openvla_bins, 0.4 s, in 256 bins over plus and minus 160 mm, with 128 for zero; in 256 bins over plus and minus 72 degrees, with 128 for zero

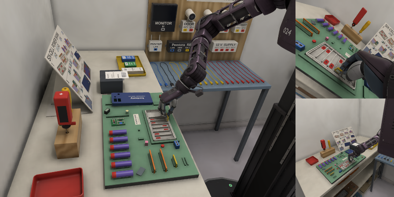R 79 64 906, -8 87 48, -98 2 -20, 0, tips 12 33 104, 20 45 105, 5 46 105, -9 35 47, -18 35 43. Base. Camera 603, 7 -83 -55

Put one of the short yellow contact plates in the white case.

129 131 132 123 131 125 0 128 128 128 128 128 128 128 128 128 128 128 128 128 128 128 128 128 128
